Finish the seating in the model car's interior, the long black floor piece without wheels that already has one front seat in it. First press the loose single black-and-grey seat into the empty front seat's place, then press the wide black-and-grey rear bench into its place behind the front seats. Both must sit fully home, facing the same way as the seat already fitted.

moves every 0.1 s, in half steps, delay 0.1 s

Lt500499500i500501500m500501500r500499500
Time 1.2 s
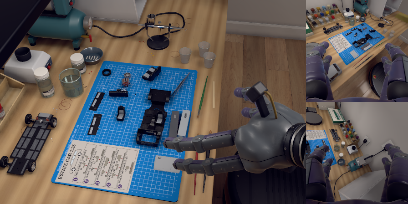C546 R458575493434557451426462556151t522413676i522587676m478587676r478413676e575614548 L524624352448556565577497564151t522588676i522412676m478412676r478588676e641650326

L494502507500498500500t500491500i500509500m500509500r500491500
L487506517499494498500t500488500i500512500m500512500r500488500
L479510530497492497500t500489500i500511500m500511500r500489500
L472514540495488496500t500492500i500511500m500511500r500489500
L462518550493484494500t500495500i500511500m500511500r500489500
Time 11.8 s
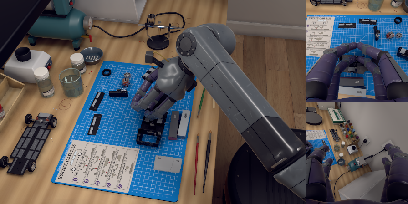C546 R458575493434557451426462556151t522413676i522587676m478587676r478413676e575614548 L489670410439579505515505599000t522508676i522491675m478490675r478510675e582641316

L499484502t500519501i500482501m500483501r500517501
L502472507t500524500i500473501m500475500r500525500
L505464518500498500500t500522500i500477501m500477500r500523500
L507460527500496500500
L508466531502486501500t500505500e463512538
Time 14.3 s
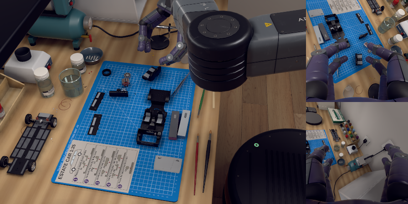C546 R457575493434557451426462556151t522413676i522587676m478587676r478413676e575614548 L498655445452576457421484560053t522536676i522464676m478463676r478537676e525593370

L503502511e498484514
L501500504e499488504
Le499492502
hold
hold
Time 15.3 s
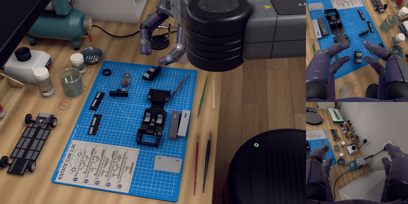C546 R457575493434557451426462556151t522413676i522587676m478587676r478413676e575614548 L498659448454576455418483555036t522527676i522472676m478471676r478529676e524588374

L493538494t500499500i500503499m500501500r500499500e498480506
L497532497t500496499i500509498m500505499r500495499e497478510
L497524497t500499500i500502499m500502500r500498500
L497516497t500496499i500505499m500506499r500494499
Lt500502501i500497501m500499501r500501501
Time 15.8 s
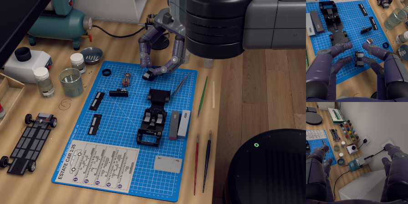C546 R457575493434557451426462556151t522413676i522587676m478587676r478413676e575614548 L496668446454576454418483555025t522523675i522478675m478476675r478524675e524584376

L501502498
hold
Lt500501500m500499500
Lt500495500i500504500m500505500r500496500
L500502500t500497499i500504499m500504499r500496499
L501504498499502502500t500495498i500506498m500507498r500493498
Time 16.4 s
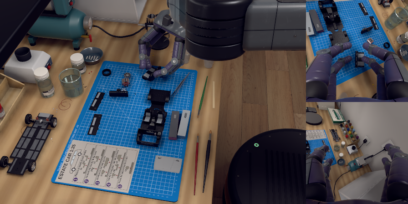C546 R457575493434557451426462556151t522413676i522587676m478587676r478413676e575614548 L496669446454576455418483555028t522523676i522477676m478476676r478524676e524584376

Lt500495500i500504500m500505500r500495500
Lt500497501
Lt500498501i500502501m500503501r500497501
Lt500496500i500504500m500504500r500496500
Lt500495500i500504500m500505500r500495500
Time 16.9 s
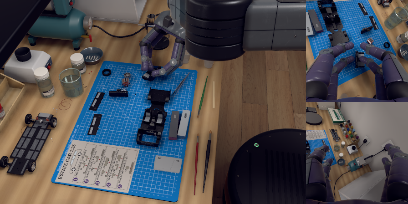C546 R457575493434557451426462556151t522413676i522587676m478587676r478413676e575614548 L496670446453576455419483556016t522517676i522482676m478483676r478517676e524584376

Lt500495500i500504500m500505500r500495500
Lt500495500i500504500m500505500r500495500
Lt500495500i500504500m500505500r500495500
Lt500495500i500504500m500500499r500499500
Lt500496500i500504500m500500499r500500499
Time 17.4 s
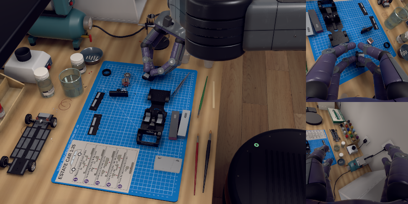C546 R457575493434557451426462556151t522413676i522587676m478587676r478413676e575614548 L496670446453576455419483556002t522509676i522488676m478489676r478512677e524584376

L502494501i500504500r500500499
L502484501t500499500i500501500m500501500r500497499
L500474500t500497498i500504498m500505498r500493498
L500470500e500474500
L500472500t500496498i500505498m500506498e501466504
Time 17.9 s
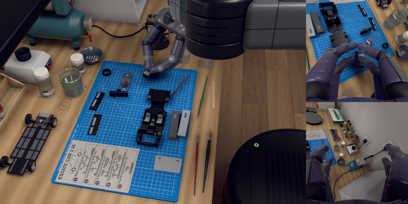C546 R457575493434557451426462556151t522413676i522587676m478587676r478413676e575614548 L496667446453576455419483556000t522507676i522490676m478488676r478511676e524583375

L500476500e502464501
hold
L500494500t500497499
hold
hold
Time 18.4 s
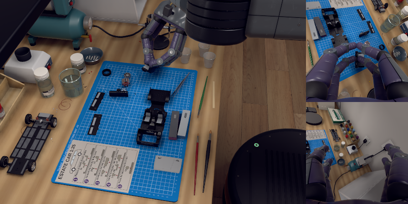C546 R457575493434557451426462556151t522413676i522587676m478587676r478413676e575614548 L496662446453576455419483556000t522506676i522491676m478488676r478510676e525577375

L502496494500484500500e501492513
L505492489500468500500i500504498e502478521
L506492485500458500500e503474526
L507492481500450500500e505472528
L506492477501442498500e506468531
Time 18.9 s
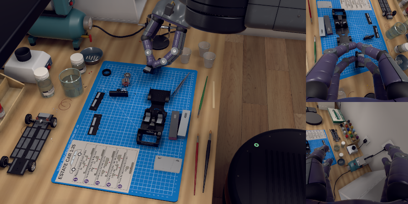C546 R457575493434557451426462556151t522413676i522587676m478587676r478413676e575614548 L498661444463576446409483538000t522506676i522491676m478488676r478510676e525573380

L506492477501436498500t500498499i500503499e508466531
L504494476500432500500e505482518
L502496476500432500500e498512499
L502496476501432498500e494528484
L501498473501432498500e494528476
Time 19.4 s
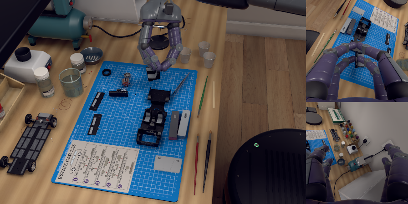C546 R458575493434557451426462556151t522413676i522587676m478587676r478413676e575614548 L501659437500576435404483480000t522506676i522490676m478488676r478510676e526569385

L499498473500434500500
L499498473500434500500
L499500473500434500500
L497500472500434500500
L495502472501438498500
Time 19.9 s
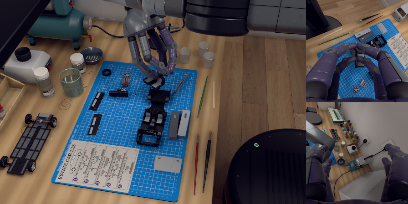C546 R457575493434557451426462556151t522413676i522587676m478587676r478413676e575614548 L502658430539576448435483426000t522506676i522490676m478488676r478510676e525576375

L496502476501444498500
L497502481500454500500
L497502481500464500500
L500510471500478500500
L502520461
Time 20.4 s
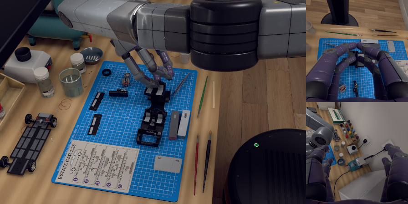C546 R457575493434557451426462556151t522413676i522587676m478587676r478413676e575614548 L502659425559576473478483404000t522506676i522490676m478488676r478510676e525580362

L504526470500498500500
L502528486
L501522496
L500512500
hold
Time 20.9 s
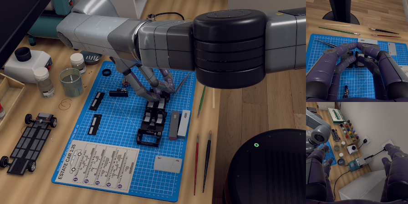C546 R457575493434557451426462556151t522413676i522587676m478587676r478413676e575614548 L502665419560576476482483403000t522506676i522490676m478488676r478510676e526583356

hold
L500500500
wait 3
L502502501
L502506501500502500500
L502510501
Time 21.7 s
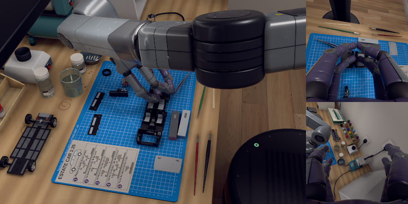C546 R457575493434557451426462556151t522413676i522587676m478587676r478413676e575614548 L502666419560576475482483403000t522506676i522490676m478488676r478510676e526583357

L500510500
L500508500
L500506500
L500504500
L500504500
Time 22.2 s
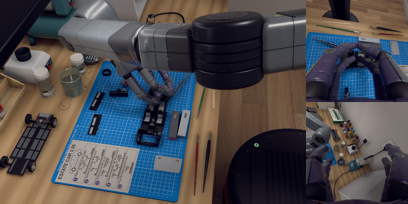C546 R457575493434557451426462556151t522413676i522587676m478587676r478413676e575614548 L502668419560576475481483403000t522506676i522490676m478488676r478510676e526584357

L501504498502500501500
L501504498504500499500
L501504498504500499500
L499504496504500499500
hold
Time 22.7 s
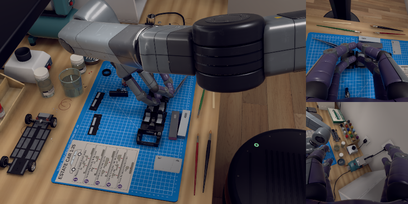C546 R458575493434557451426462556151t522413676i522587676m478587676r478413676e575614548 L502669419560576477481485403000t522506676i522490676m478489676r478511676e526585356

hold
hold
L501502498t500501499i500500499m500502499r500497499
L501496498t500513500i500489500m500491500r500509500
L501486498t500524500i500476500m500479500r500522500
L502472499t500528500i500474501m500476500r500525500
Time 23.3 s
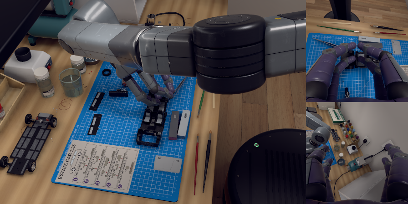C546 R457575493434557451426462556151t522413676i522587676m478587676r478413676e575614548 L502669419560577478481487403002t522510675i522488675m478487676r478512676e527585356

L509456496t500519500
L518446495498500499500
L523442492t500502500i500497500m500497500
L527446491496500499500t500499500i500499500
L529456491t500499500
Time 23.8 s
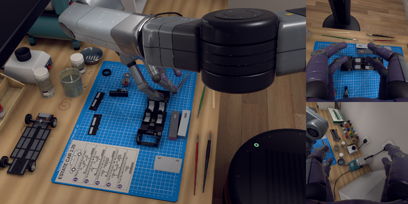C546 R457575493434557451426462556151t522413676i522587676m478587676r478413676e575614548 L506655417560577477481486403055t522537676i522463676m478464676r478536676e528579351

L527466491498500499500e507478481
L521474491498500499500
L519482493498500499500
L511490497
hold
